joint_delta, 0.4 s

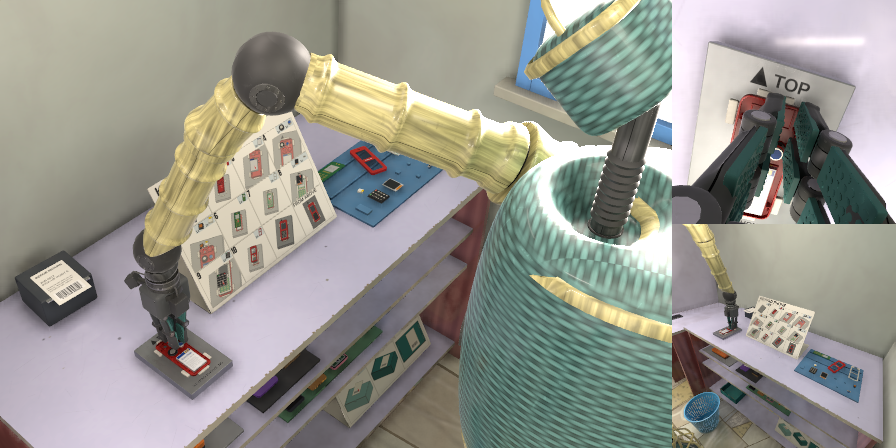R joints 117 -16 -1 91 18 -27 17, 779 -78 44, 0 0 -100, -33 -94 0, 11. Torso joints 743. Camera 111 826 1264, 26 -71 -65, -94 -34 1

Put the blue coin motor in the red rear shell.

R500500500499500500500515
